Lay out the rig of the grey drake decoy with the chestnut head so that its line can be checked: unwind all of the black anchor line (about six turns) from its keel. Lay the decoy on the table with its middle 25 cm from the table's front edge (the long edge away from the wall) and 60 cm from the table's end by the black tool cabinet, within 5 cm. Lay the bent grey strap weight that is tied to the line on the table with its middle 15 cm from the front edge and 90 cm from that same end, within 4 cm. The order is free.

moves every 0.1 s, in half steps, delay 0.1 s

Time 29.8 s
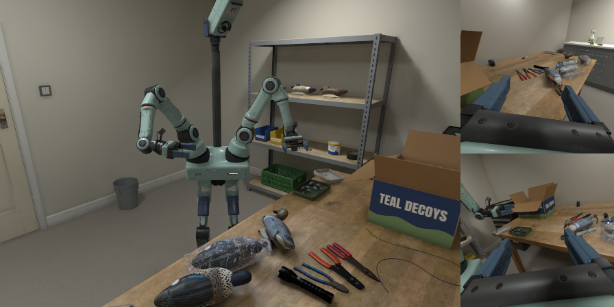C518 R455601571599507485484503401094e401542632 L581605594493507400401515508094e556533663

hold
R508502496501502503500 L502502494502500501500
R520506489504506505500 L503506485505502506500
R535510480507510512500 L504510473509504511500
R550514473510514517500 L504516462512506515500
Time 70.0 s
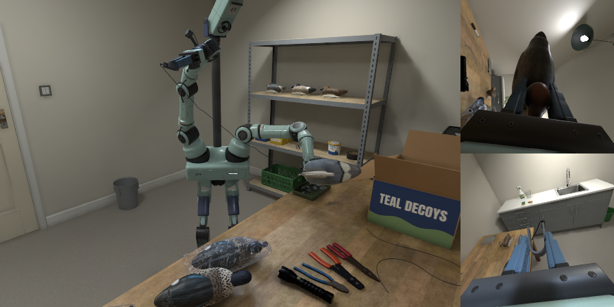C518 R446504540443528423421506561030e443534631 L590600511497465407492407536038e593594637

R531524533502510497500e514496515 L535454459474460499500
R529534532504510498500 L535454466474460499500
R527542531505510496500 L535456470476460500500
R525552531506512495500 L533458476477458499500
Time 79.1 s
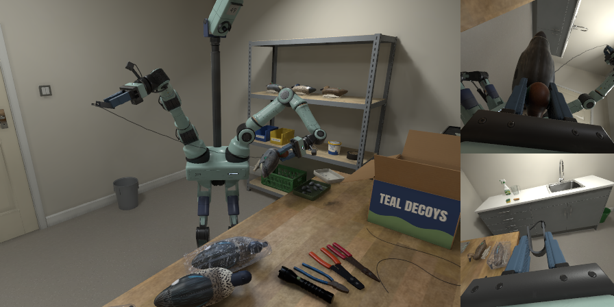C518 R393535503438531428424501565030e425547614 L561614595411534470469406486038e580550663

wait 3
R502486508499502502500 L508500491498492503500
R500472517497506505500 L516502480493484503500
R503458528494508505500 L530504467488474507500
R503454531493508507500 L535506459486468507500
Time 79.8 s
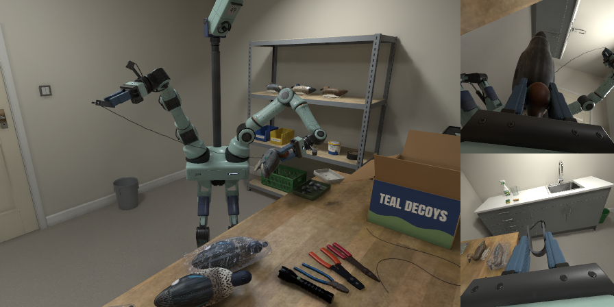C518 R393533504437530428425501566030e425546615 L562614593412533466470406486038e580550663

R504450537494510508500 L540508452482462509500e521520519
R506448538494510508500 L540508445482460509500e523522520
R509446540494512508500 L540506440480460508500e524524518
R511446541494512508500 L541504436482460509500e524526514
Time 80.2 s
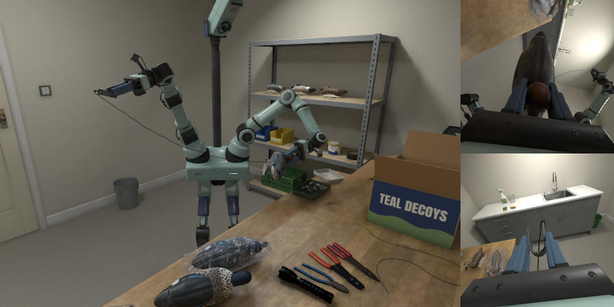C518 R394525510432525431429500570030e426543618 L569616585421526445476403490038e583553666

R514448541494512508500 L540500433482460509500e524528511
R514450541494510508500 L537498431482460509500e525532510
R515452542496510507500 L537496428480460508500
R517454543496512507500 L534494424480460508500
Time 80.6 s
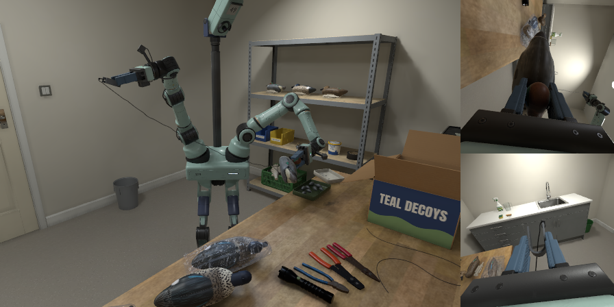C518 R396516517426519435434499575030e428541620 L576617574436515425482402495038e587558668

R519456544494512505500 L535490420479460510500
R520460542494512505500 L533486416479462510500
R519462544495512504500 L533478416476462510500
R519466544496512502500 L531472415474464509500
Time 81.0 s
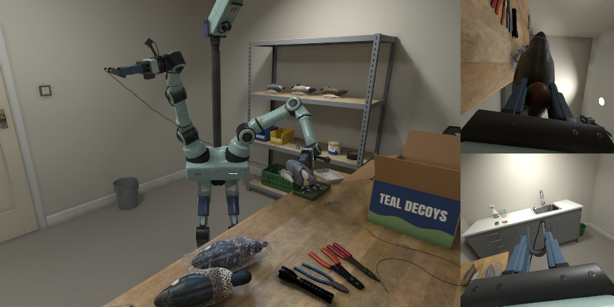C518 R399508525421514440439499579030e431539623 L582615560456503410487401503038e592565668

R518470541496512502500 L530466416473464508500
R516476540496512502500 L527464417474464506500
R515482539497512501500 L525458420472464505500
R515486539498512499500 L524454422471464504500
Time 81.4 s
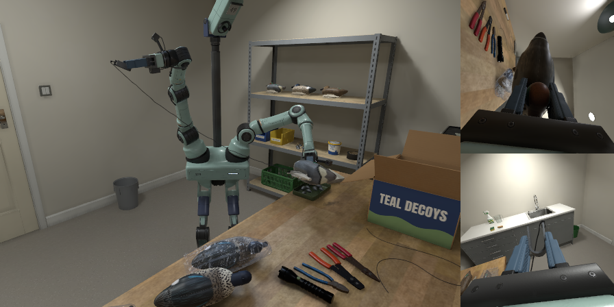C518 R402502532417512445445500583030e434538624 L588611545478488403489402515038e596576664

R512492535499510497500 L522452428470466501500
R513496531499510497500 L522450432468466500500
R508502527499512497500 L520448439468466498500
R506508526501512496500 L518446442468464498500
